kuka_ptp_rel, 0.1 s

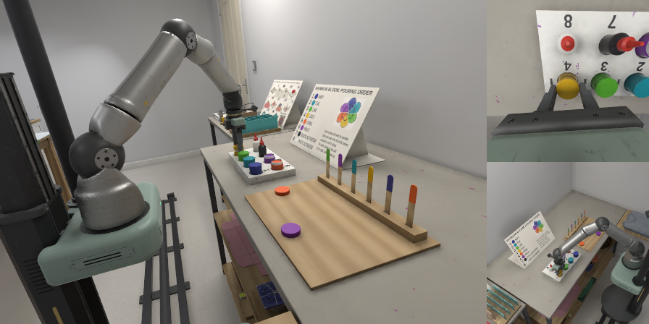R joints -29 44 19 85 -16 55 50, 479 398 69, 0 0 -100, 7 -100 0, 44. Torso joints 493. Base. Camera 208 -686 383, 24 91 -33, 95 -29 -11

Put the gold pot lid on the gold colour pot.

PTP_REL {A1 -0.10, A2 0.40, A3 -0.15, A4 0.14, A5 -0.11, A6 -0.51, A7 0.09}
GRIP(30.4)
